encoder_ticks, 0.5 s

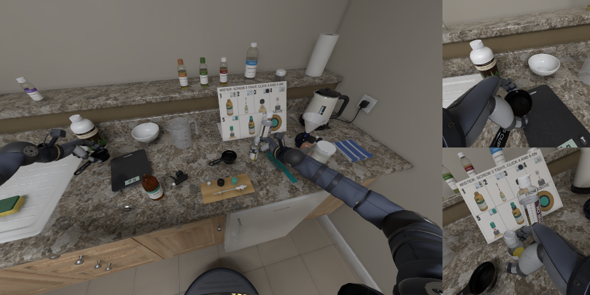R joints 37 48 -51 95 28 -29 101, 648 -193 1000, 37 73 -57, 89 -46 0, 51, tips 15 14 125, 23 80 126, 6 80 125, -10 40 66, -22 39 60. L joints 49 76 -57 78 96 -36 25, 592 507 1037, 19 -45 -87, -92 -39 0, 58, tips 15 -10 124, 23 -84 126, 6 -83 126, -10 -43 56, -22 -41 51. Torso joints 803. Base. Head -3 45. Camera 132 -4 1517, 71 -4 -71, -5 -100 0
2464,2599,1463,3131,2363,1721,3200,51,15,14,125,23,80,126,6,80,125,-10,40,66,-22,39,60,2607,2918,1397,2932,3141,1634,2333,58,15,-10,124,23,-84,126,6,-83,126,-10,-43,56,-22,-41,51,803,0,0,2048,2016,2559

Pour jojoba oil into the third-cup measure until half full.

2446,2567,1469,3097,2332,1739,3198,32,15,23,125,23,68,126,6,69,125,-11,40,66,-21,40,59,2633,2904,1402,3119,3012,1588,2481,44,15,-17,124,23,-80,126,6,-78,125,-10,-42,57,-21,-41,52,803,0,0,2048,2016,2559
